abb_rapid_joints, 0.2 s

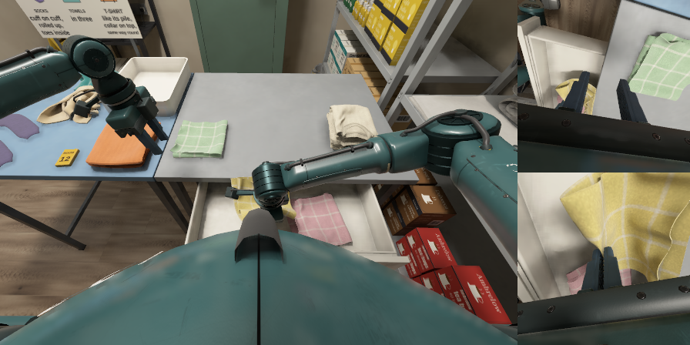R joints 74 18 -109 107 54 -76 -1, 381 -27 813, 24 -3 -97, 96 17 23, 3. L joints 79 55 -80 97 93 -85 -50, 479 248 975, 0 -21 -98, 100 -1 0, 40. Torso joints 426. Base. Head 0 53. Camera 104 0 1346, 61 0 -79, 0 -100 0
T_ROB_R: MoveAbsJ [74.4,17.6,-109.2,106.6,54.0,-75.9,-0.7], vmax, fine, tool0;
T_ROB_R: g_MoveTo 3.3;
T_ROB_L: MoveAbsJ [79.4,55.1,-79.8,96.7,93.4,-84.6,-49.6], vmax, fine, tool0;
T_ROB_L: g_MoveTo 39.6;
Set_torso [426.0];
Set_base [0.0,0.0,0.0];
Set_head [0.0,52.6];

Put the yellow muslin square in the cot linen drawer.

T_ROB_R: MoveAbsJ [72.9,17.6,-110.8,108.3,50.9,-76.0,1.4], vmax, fine, tool0;
T_ROB_R: g_MoveTo 5.5;
Set_base [0.1,0.0,0.0];
